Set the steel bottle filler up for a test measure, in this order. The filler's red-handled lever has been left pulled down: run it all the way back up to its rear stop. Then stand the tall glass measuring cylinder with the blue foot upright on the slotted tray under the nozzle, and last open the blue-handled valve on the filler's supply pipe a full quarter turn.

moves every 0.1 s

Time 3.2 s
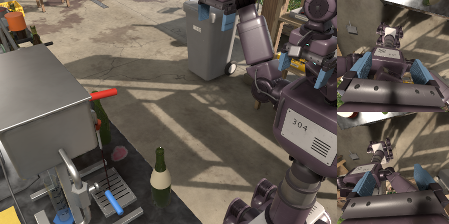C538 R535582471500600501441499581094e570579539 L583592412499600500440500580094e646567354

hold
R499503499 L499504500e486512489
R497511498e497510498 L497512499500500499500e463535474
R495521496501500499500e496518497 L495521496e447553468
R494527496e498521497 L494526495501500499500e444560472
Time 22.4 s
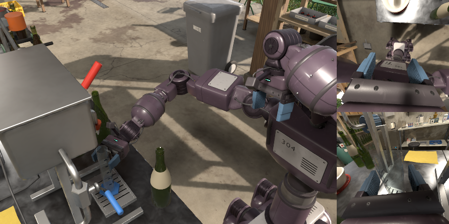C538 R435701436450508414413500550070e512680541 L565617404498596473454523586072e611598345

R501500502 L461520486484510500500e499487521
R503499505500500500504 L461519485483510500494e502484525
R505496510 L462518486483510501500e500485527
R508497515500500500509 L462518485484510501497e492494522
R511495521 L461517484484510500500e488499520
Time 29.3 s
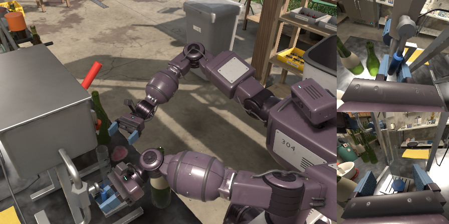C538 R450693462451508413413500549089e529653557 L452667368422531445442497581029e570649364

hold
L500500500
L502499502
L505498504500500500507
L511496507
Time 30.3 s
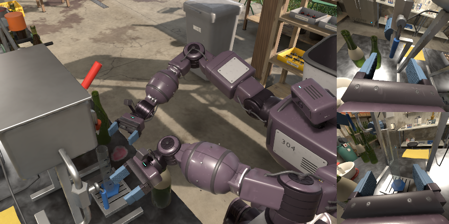C538 R450693462451508413413500549089e529653557 L466661378422531446442496581071e575641356

L522491517
L515494512
L507497505
hold
L500500500
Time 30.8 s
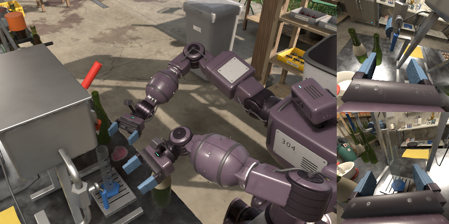C538 R450693462451508413413500549089e529653557 L473659383422531446442495581074e577637354

hold
hold
hold
L500500500
hold
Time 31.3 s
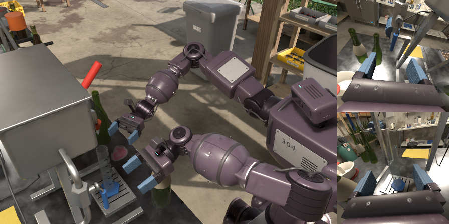C538 R450693462451508413413500549089e529653557 L473659383422531446442496581074e577637354

hold
hold
hold
hold
hold
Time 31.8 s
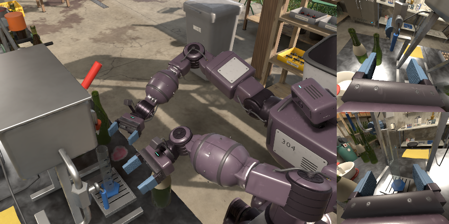C538 R450693462451508413413500549089e529653557 L473659383422531446442496581074e577637354

done
